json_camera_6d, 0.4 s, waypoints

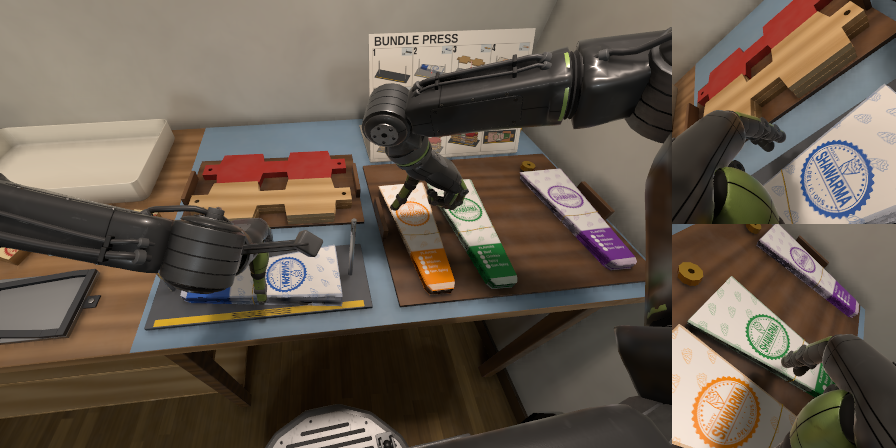R 172 -41 567, -2 65 76, 99 -7 9, 96, tips 15 -9 123, 24 103 125, 6 104 126, -10 40 66, -22 39 60. L -126 73 500, 0 64 77, 12 76 -64, 96, tips 15 10 124, 24 -104 125, 6 -104 125, -10 -40 66, -21 -39 60. Base. Head -10 49. Camera 492, 0 -65 -76
{"right": {"position": [0.172, -0.041, 0.567], "rotation": [-0.112, -0.753, 0.648, 0.994, -0.074, 0.085], "gripper": 0.096, "thumb": [0.015, -0.009, 0.123], "index": [0.024, 0.103, 0.125], "middle": [0.006, 0.104, 0.126], "ring": [-0.010, 0.040, 0.066], "little": [-0.022, 0.039, 0.060]}, "left": {"position": [-0.126, 0.073, 0.500], "rotation": [0.993, -0.093, 0.075, 0.119, 0.760, -0.639], "gripper": 0.096, "thumb": [0.015, 0.010, 0.124], "index": [0.024, -0.104, 0.125], "middle": [0.006, -0.104, 0.125], "ring": [-0.010, -0.040, 0.066], "little": [-0.021, -0.039, 0.060]}, "base": [0.000, 0.000, 0.000], "head": [-0.180, 0.859]}

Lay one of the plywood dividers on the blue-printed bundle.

{"right": {"position": [0.172, -0.041, 0.567], "rotation": [-0.112, -0.753, 0.649, 0.994, -0.074, 0.085], "gripper": 0.096, "thumb": [0.015, -0.009, 0.124], "index": [0.024, 0.103, 0.125], "middle": [0.006, 0.104, 0.126], "ring": [-0.010, 0.040, 0.066], "little": [-0.021, 0.039, 0.060]}, "left": {"position": [-0.126, 0.095, 0.533], "rotation": [0.994, -0.086, 0.069, 0.110, 0.760, -0.641], "gripper": 0.096, "thumb": [0.015, 0.011, 0.123], "index": [0.024, -0.105, 0.125], "middle": [0.006, -0.104, 0.125], "ring": [-0.010, -0.040, 0.065], "little": [-0.021, -0.039, 0.059]}, "base": [0.000, 0.000, 0.000], "head": [-0.179, 0.859]}
